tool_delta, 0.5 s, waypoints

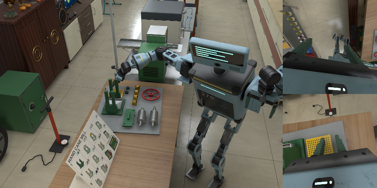R -278 1313 1824, -57 82 6, 10 0 99, 34. L 551 897 989, 0 100 0, -76 0 65, 110. Base. Camera 1390, -2 62 79, 100 3 0

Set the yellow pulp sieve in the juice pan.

R467446483 L500500500 B500500500
